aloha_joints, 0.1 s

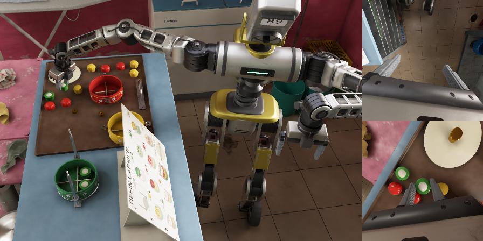R joints 86 116 -119 44 -75 58 43, -44 -816 65, -11 -24 -96, -91 42 0, 37. L joints 108 41 -89 113 -73 97 -107, 379 137 265, 0 0 -100, 0 100 0, 110. Torso joints 468. Base. Camera 1161 -170 1189, -68 -6 -73, -12 99 3
[1.880, 0.721, -1.547, 1.966, -1.268, 1.688, -1.874, 1.00, 1.497, 2.025, -2.073, 0.775, -1.314, 1.007, 0.754, 0.34, 0.468, 0.000, 0.000, 0.000]

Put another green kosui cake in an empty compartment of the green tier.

[1.880, 0.720, -1.548, 1.965, -1.268, 1.688, -1.875, 1.00, 1.325, 2.049, -1.866, 0.895, -1.349, 1.069, 0.851, 0.30, 0.468, 0.000, 0.000, 0.000]
